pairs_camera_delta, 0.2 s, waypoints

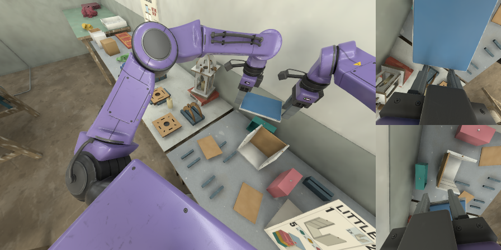R 402 -56 511, 1 58 82, -44 74 -51, 44. L 232 -125 559, -1 57 82, -44 74 -51, 45. Base. Camera 688, 0 -58 -81

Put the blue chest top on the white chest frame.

R: position x=-5 y=-2 z=+0 rotation rx=-0.1 ry=-0.5 rz=+0.1 grip=-1 | L: position x=+3 y=+2 z=-2 rotation rx=-0.4 ry=+0.7 rz=-0.8 grip=-1 | base forward=-8 left=+0 turn_left=-2.0
